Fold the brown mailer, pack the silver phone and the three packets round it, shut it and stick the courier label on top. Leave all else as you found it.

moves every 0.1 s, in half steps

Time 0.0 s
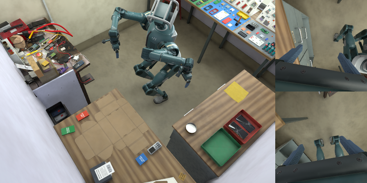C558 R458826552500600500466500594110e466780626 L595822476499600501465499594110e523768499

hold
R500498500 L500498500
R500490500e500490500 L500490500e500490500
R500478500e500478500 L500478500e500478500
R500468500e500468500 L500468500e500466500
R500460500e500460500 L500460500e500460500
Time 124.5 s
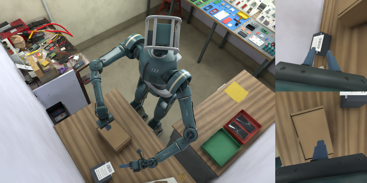C558 R453832379509598480424494435000e436761462 L477845320408538499537590521035e585789356

hold
L477510505497500507497
L452520512494502511495
L440528517492502512500
L443524510492500512492
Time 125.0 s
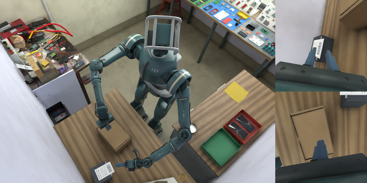C558 R453832380509598480424493435000e436761463 L467849322405531498530594516026e578797358

L448516497493500514500
L456506485493500514500
L475502487496500509500
hold
hold
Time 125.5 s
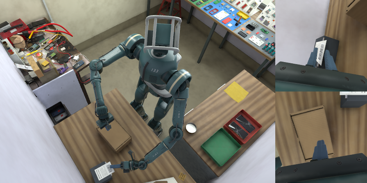C558 R453832380509598480424493435000e436761463 L460850320403523498523597513022e566803363

L500500500500500500478
hold
hold
hold
hold
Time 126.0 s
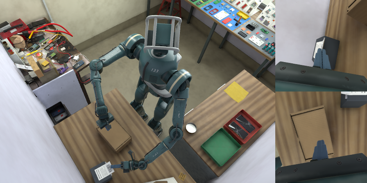C558 R453832380509598480424493435000e436761463 L459850320403523498522597512000e566803363

hold
hold
hold
L502490502
L505470503
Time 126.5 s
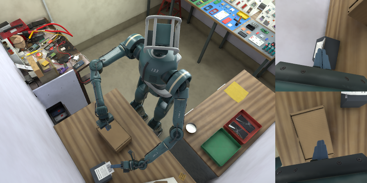C558 R453832379509598480424493435000e436761463 L459849320403523498523597512000e566803362

L521438510
L535422521
L540434545500498500500
L533458569500494500500
L513480589500492500500
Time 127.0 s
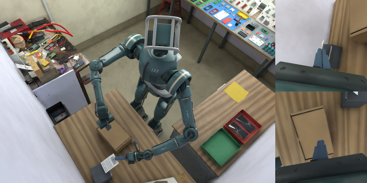C558 R453832379509598480424493435000e436761463 L467834330403523495523597513000e586795359

L497496603500492500500
L490502608500492500500
L490502608500490502500
L492502606500490502500
L494502606500490500500
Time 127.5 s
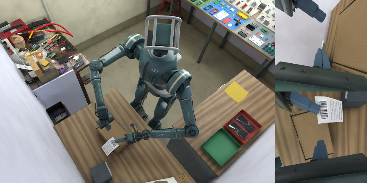C558 R453832380509598480424493435000e436761463 L466834361404523485521597515000e593807368

L492500606500490500500
L492502608500488500500e490570570
L492502606500488500500e484570579
L493500600500490500500
L495498562
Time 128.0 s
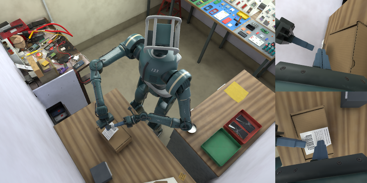C558 R453832380509598480424493435000e436761463 L464834387406523476520597517000e589824387

hold
hold
hold
R498518498 L505520503
R495538497 L508538507
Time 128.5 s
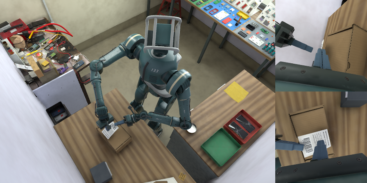C558 R453835379509598480424493435000e436762462 L464837390406523475520597517000e590826390

R496548499 L510544508
R496546499 L512542508
R495546497 L512544510
R495544497 L510540510
R498540498e509516494 L505524505
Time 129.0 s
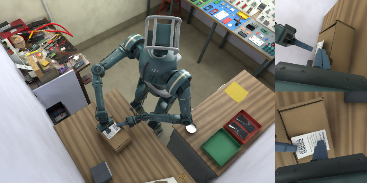C558 R452846379509598480424494435000e438770461 L467847392406523475519597517000e593829399

R500534498
R500532500
R500530500 L500502500500500500513
R498518500 L500498500
L500496500500500500515
